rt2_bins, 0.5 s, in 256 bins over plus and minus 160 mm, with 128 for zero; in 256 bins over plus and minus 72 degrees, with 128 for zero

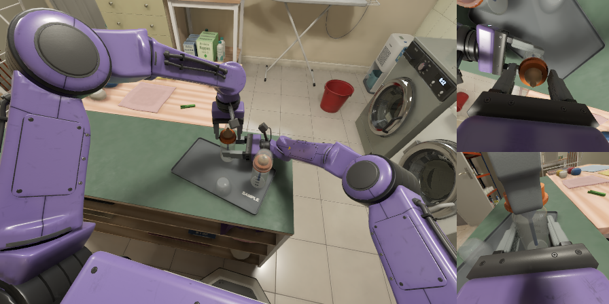R 560 138 68, -11 98 -14, 99 11 0, 55. L 560 135 138, 0 0 -100, -25 97 0, 64. Base. Camera 123 19 620, 59 16 -79, 25 -97 0

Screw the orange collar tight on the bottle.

0 128 128 128 128 128 128 122 128 128 128 128 128 176 81 128 128 128
